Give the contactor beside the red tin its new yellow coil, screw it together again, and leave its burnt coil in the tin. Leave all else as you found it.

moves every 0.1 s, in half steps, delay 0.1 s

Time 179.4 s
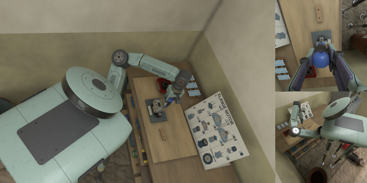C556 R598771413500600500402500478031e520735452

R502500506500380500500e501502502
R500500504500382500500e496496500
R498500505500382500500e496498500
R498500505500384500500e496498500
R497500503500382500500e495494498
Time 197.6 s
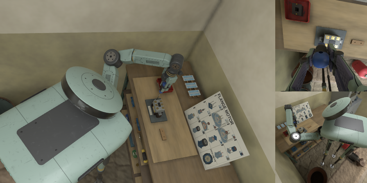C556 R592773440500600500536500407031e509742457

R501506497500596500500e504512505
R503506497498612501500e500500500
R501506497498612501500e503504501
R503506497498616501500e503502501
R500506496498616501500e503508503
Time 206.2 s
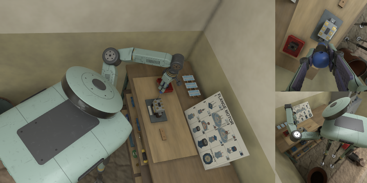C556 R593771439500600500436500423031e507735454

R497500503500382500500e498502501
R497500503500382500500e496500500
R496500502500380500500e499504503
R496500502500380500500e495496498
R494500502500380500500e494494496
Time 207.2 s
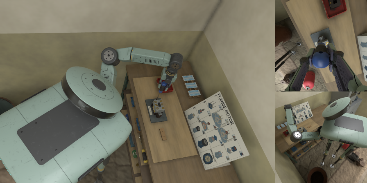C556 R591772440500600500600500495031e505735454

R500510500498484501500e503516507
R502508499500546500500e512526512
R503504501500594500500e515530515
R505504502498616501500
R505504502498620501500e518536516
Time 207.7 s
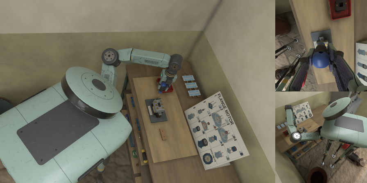C556 R591773439500600501600500492031e507740456

R504504500500622500500e510520509
R504504498498622501500e503504501
R504504498498622501500e505508502
R503504497498622501500e503504501
R503504497498622501500e500498500
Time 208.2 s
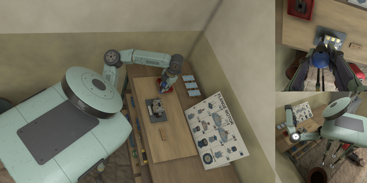C556 R592773439500600501537500407031e510744458

R503506497498620501500e503502501
R502504495498620501500e502500499
R500504496500622500500e503508503
R498504496500622500500e501504502
R498504496498620501500e497496499
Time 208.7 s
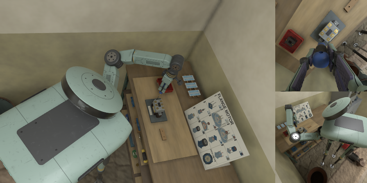C556 R593773438500600501432501426031e510744458

R498504496498620501500e498502501
R498504496500622500500e497498499
R497504497500620500500e499508503
R495504498500622500500e497508503
R496504500498620501500e494498501
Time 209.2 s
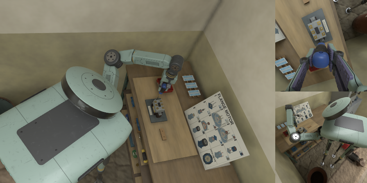C556 R592773438500600500404500529031e510745458

R496504502498622501500e496504502
R496504502500622500500e498504501
R498504501500614500500e502514506
R498504501500572500500
R500504500498526501500
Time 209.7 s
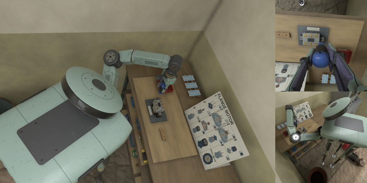C556 R591773438500600500472500596031e509746459

R501504502498506501500
hold
hold
R500498500
R499490498500492500500
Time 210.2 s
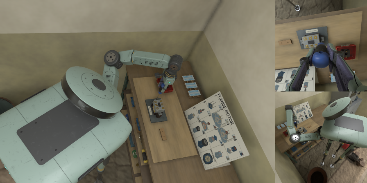C556 R591773438500600500492500600031e510747459

R501490497500452500500
R503494497500408500500
R504498498500384500500e479446476
R504500500500382500500
R504500500500380500500e492474486
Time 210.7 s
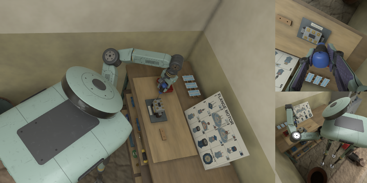C556 R591772438500600500431500572031e507739456

R504500500500380500500e502502499
R505500502499382498500e503506503
R503498503500382500500e499496498
R502498504500380500500e501496497
R502500504500382500500e499498498
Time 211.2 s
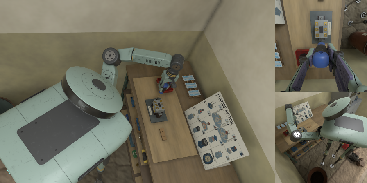C556 R592771438500600500405500470031e507735454

R502500504500380500500e499496498
R500500504500382500500e501502502
R500500504500380500500e499504503
R500500504500384500500e498500501
R497500503500380500500e498502501
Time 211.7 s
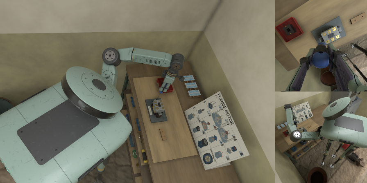C556 R593772439500600500485500401031e507735454

R496500502500378500500e499506503
R496500502500380500500e495496498
R496498502500382500500e495494498
R494498501500384500500e496498500
R496500500500380500500e494494496
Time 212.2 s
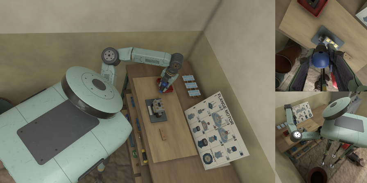C556 R592771440500600500583500444031e506735454

R497502499500382500500e497496497
R497504497500390500500e498502501
R497508499500430500500e500508504
R498510501498484501500
R501508502498546501500
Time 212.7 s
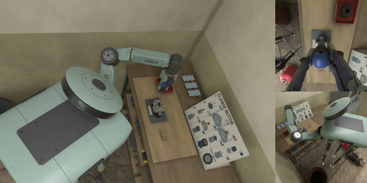C556 R591773439500600500597500526031e505735454

R503504501500594500500
R504504500500614500500
R504506500500620500500e520534516
R504506500498624501500e515524509
R504506500498622501500e505508502
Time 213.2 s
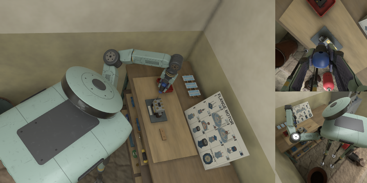C556 R592773440500600501580500440031e509743458

R504506498498620501500e502498499
R505506496500622500500e504500500
R503506497500620500500e500500500
R503506497498622501500e505506502
R503506497498622501500e501504502
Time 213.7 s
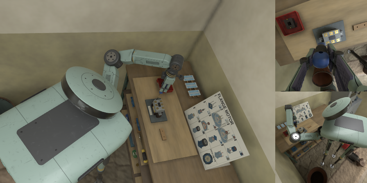C556 R592773439501600500481501402031e510744458

R500506496500618500500e505506502
R500506496500620500500e503508503
R498506496500620500500e497496499
R498506496498620501500e498502501
R497506497500620500500e498504501
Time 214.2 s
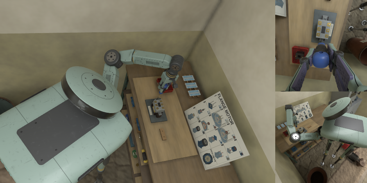C556 R592773438501600500404501473031e510744458

R497506497500622500500e496504502
R497506499500622500500e499506503
R497506499501620502500e498500501
R496504502500620500500e493496499
R496504502500624500500e496504502
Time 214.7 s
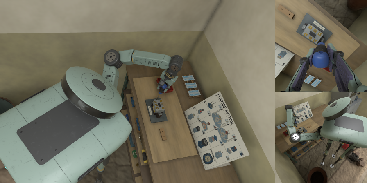C556 R591773437500600501433500575031e510744458

R497506503500612500500
R499504503498570501500
R501504502498526501500
hold
hold
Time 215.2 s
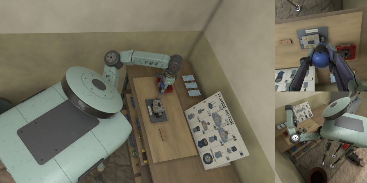C556 R591773438500600500492500600031e510748460

R500498500
R500490500500492500500
R501490497500452500500
R503496497500408500500e481454482
R504498498500386500500
R504498498500380500500
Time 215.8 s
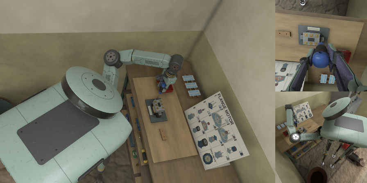C556 R591772438500600500459500591031e509743457

R504500498499382498500e492474486
R504500500499380498500e500492496
R505500502500382500500e500492496
R503498503500380500500e504496498
R503498503500378500500e503500501
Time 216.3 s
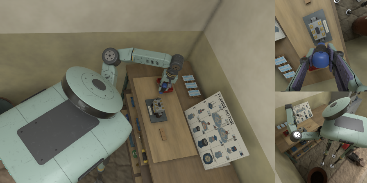C556 R592772438500600500400500503031e507735454

R502500506500382500500e499498498
R502500504500382500500e500502500
R500500504500380500500e501504502
R500500504500382500500e498500501
R498500505500380500500e498500501
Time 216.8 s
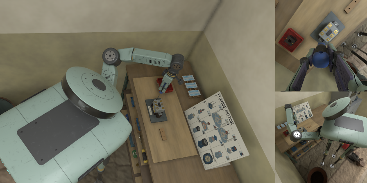C556 R593772439500600500454500411031e507735454

R497500503500382500500e499506503
R496500502500380500500e496502502
R496500502500382500500e496498500
R496498502500380500500e495496498
R496500500500380500500e494494496
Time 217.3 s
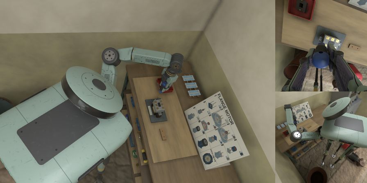C556 R592772440500600500559500419031e506736454

R496500500500382500500e495498498
R495502498500380500500e495496498
R497504497500390500500e495494498
R497508499500430500500
R498510501500484500500
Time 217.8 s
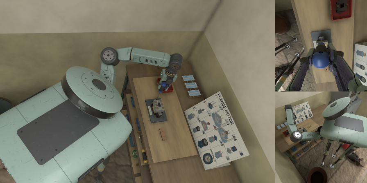C556 R591772439500600500599500516031e504734453

R503506501498546501500
R505504502499594503500
R505504502498616501500
R503506501500618500500
R504506498500622500500e514530512
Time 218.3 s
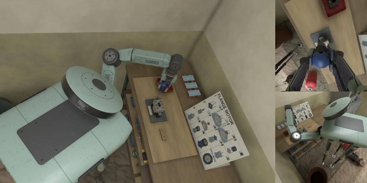C556 R591773440500600500595500470031e507740457

R504504500498624501500e509516505
R504506498498622501500e503504501
R503506497498622501500e506508504
R503506497500622500500e503502501
R503506497498620501500e501496497
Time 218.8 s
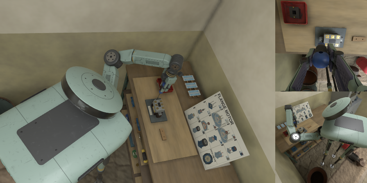C556 R592773439500600501514500401031e510745458

R503506497498620501500e503504501
R500506496500622500500e503502501
R500506496500620500500e503508503
R498506496498618501500e501504502
R498506496498620501500e496496500
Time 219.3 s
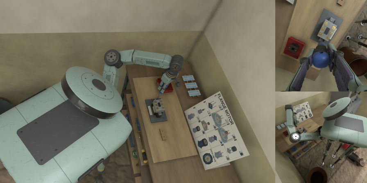C556 R592773438500600500417501444031e510745458

R497506497500624500500e499504503
R497506497500622500500e498504501
R497506499498620501500e495498498
R497504499498620501500e499506503
R496504500500624500500e497506503
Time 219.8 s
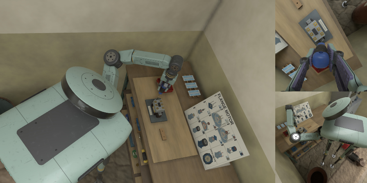C556 R592773438500600500412500548031e509744458

R496504502500620500500e501514506
R496504502498614501500
R499504503498574501500
hold
hold
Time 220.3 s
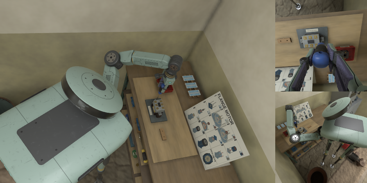C556 R591773438500600500490500599031e511748460

hold
R500498500
R502490499500494500500
R501490497500456500500
R501494497500414500500e482458484
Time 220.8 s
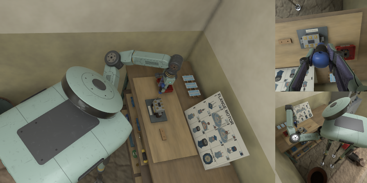C556 R591772438500600500486500599031e511748460

R504498498500392500500
R504500498500390500500
R504500500500388500500
R504500500499388498500e490474487
R503498501499390498500e499496498
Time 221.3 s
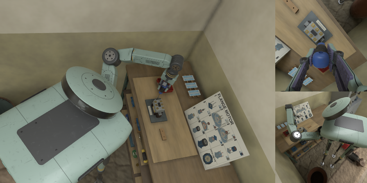C556 R592772438500600500409500542031e507736454

R503500501500388500500e502498499
R503500503500388500500e504500500
R503498503500390500500e503506503
R502500504500388500500e500500500
R502500504500388500500e500502500
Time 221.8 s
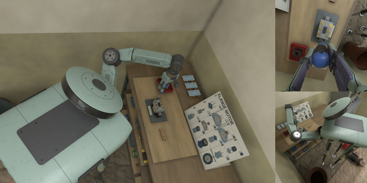C556 R593772438500600500418500442031e507736454

R500498504500390500500e497498499
R500500504500390500500e497498499
R497502503500390500500e496500502
R497504503500396500500e496500500
R499508503500434500500
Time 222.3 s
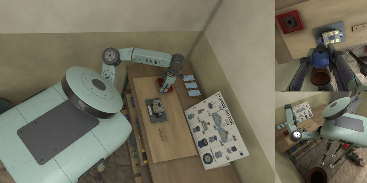C556 R592772439500600500507500400031e507736454

R500512500500484500500
R501508497500544500500
R501504497500590500500
R503504497498610501500e516536517
R501504497498616501500
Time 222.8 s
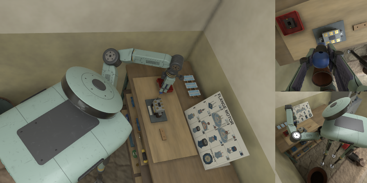C556 R592773439500600501493501400031e508739456

R500504496500616500500e512528512
R498504496500616500500e506518508
R498504496498614501500e499504503
R498506496500606500500e501506502
R499506498500570500500
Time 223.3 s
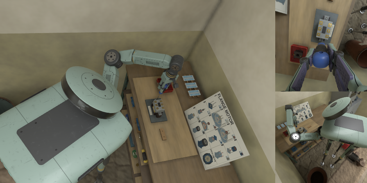C556 R592773438500600500406500466031e510744458

hold
hold
R502504499500504500500
hold
R500504500500508500500
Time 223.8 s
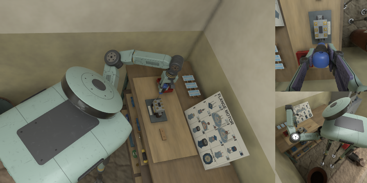C556 R592773438500600500401500485031e510745458

R499504498500536500500e492492497
R497504499500562500500e493494499
R499504498500548500500
hold
hold
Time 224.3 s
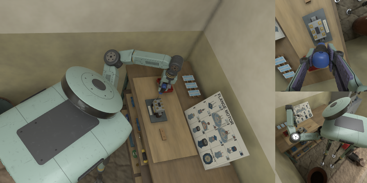C556 R592773438500600500401500515031e510744458

R501504502500490500500
R501500502500476500500
R503492501500480500500
R496484495
R464486476510492502500
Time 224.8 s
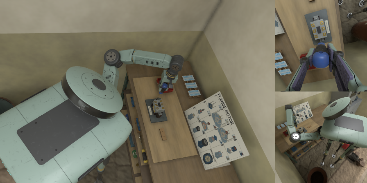C556 R592772438500600500400500503031e510743458

R435492454519486503500
R450500428520484502500
R482506407519484503500
R504510396517486504500e559460475
R510510391516486502500e585478481
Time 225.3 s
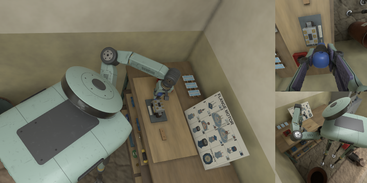C556 R583772420497599517401499490031e505733453

R510514396518486501500e596484476
R512522395518486501500e609488469
R512536401517488499500e611498466
R513548408517488499507e610500458
R514552416517488499500e612512452
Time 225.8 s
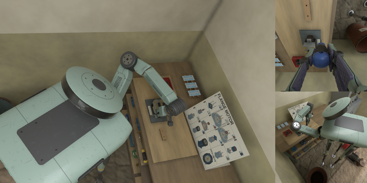C556 R586779392493594533403501478031e532729445

R513552423517490499500e603510445
R509548444515494500500e582514452
R506546458513498501500e571524461
R507546460508500499500e559526466
R509550455e551518466
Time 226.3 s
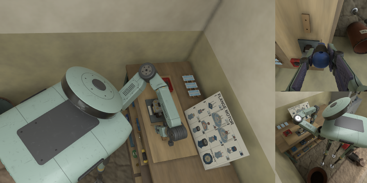C556 R589792376490588546404504472032e558732432

R511556450493504494500
R511564445483506492500
R511572450479506492500
R509576455477506492500
R506570467480506493500
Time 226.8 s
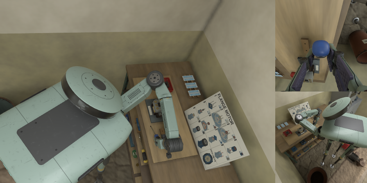C556 R592810362497592538404508475032e570739425

R505562476484506494500
R505552485487504495500
R502542490490504498500
R501520497
R500506500
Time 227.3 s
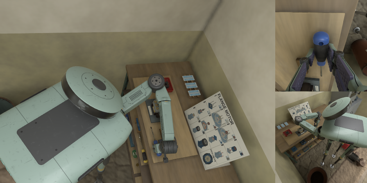C556 R593824357502596528403509478032e573749427

hold
hold
R500500500500500500517
hold
hold
hold
